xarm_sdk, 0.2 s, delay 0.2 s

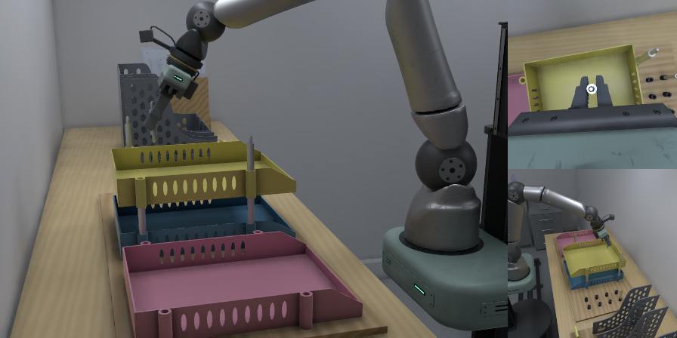R 600 -149 236, 51 -3 -86, -6 -100 0, 12. Camera 683 1134 468, -21 -94 -25, -97 22 -1
arm.set_servo_cartesian([600.5, -148.8, 235.7, 180.0, -31.0, -3.3])
arm.set_gripper_position(90)

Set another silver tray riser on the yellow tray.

arm.set_servo_cartesian([624.7, -49.7, 237.7, 180.4, -31.1, -0.3])
arm.set_gripper_position(0)
